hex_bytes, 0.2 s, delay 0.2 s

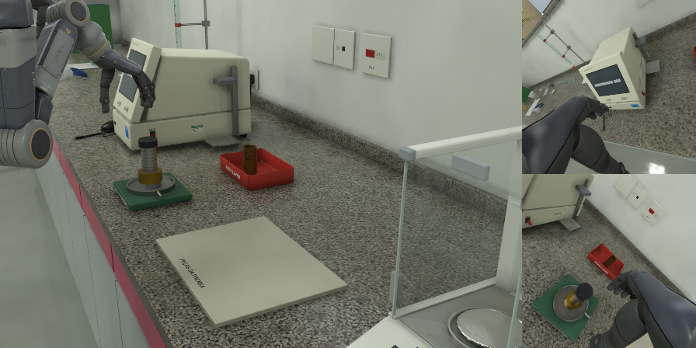R -320 296 1284, 0 100 0, 82 0 58, 80, tips 15 -1 125, 21 94 125, 4 94 125, -13 95 121, -27 94 108. L -561 180 1548, 0 100 0, -48 0 -88, 96, tips 15 12 123, 21 -106 124, 4 -106 125, -13 -107 122, -28 -104 102. Base. Camera 550, 0 35 94, 100 1 0

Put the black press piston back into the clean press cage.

done
